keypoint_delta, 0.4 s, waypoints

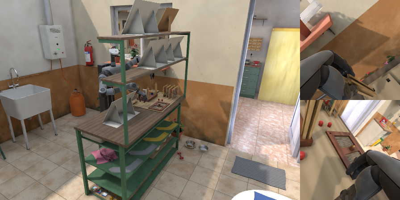R -89 861 2201, 0 100 -1, 100 0 3, 37, tips 17 20 124, 26 73 125, 6 73 125, -13 40 67. L 31 736 2769, 0 100 0, -48 0 -88, 16, tips 17 -31 123, 25 -64 124, 6 -63 124, -13 -41 58. Base. Camera 1857, 0 36 93, 100 0 0

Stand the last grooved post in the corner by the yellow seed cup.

R500500499505501501496501501t500500500i500500500m500500500r500500499 L458498429507500513493500487t502484495i499508498m500509496r500499499 B500500500
